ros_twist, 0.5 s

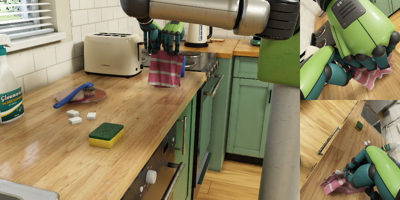R 465 -16 160, 2 4 -100, -22 97 4, 0, tips 14 34 124, 22 46 124, 3 48 125, -13 47 122, -27 49 109. L 554 -4 160, 0 -4 -100, -22 97 -4, 0, tips 17 -44 121, 21 -58 125, 4 -55 124, -13 -53 122, -27 -54 110. Camera -150 1097 391, 52 -79 -32, -83 -55 1

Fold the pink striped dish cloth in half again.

right_twist: {linear: {x: 0.004, y: -0.005, z: 0.004}, angular: {x: 0.00, y: 0.00, z: 0.00}}
right_gripper: {position: 0.000}
right_thumb: {thumb_x: 0.000, thumb_y: 0.000, thumb_z: 0.000}
right_index: {index_x: 0.000, index_y: 0.000, index_z: 0.000}
right_middle: {middle_x: 0.000, middle_y: 0.000, middle_z: 0.000}
right_ring: {ring_x: 0.000, ring_y: 0.000, ring_z: 0.000}
right_little: {little_x: 0.000, little_y: 0.000, little_z: 0.000}
left_twist: {linear: {x: 0.004, y: -0.005, z: 0.004}, angular: {x: 0.00, y: 0.00, z: 0.00}}
left_gripper: {position: 0.000}
left_thumb: {thumb_x: 0.000, thumb_y: 0.000, thumb_z: 0.000}
left_index: {index_x: 0.000, index_y: 0.000, index_z: 0.000}
left_middle: {middle_x: 0.000, middle_y: 0.000, middle_z: 0.000}
left_ring: {ring_x: 0.000, ring_y: 0.000, ring_z: 0.000}
left_little: {little_x: 0.000, little_y: 0.000, little_z: 0.000}
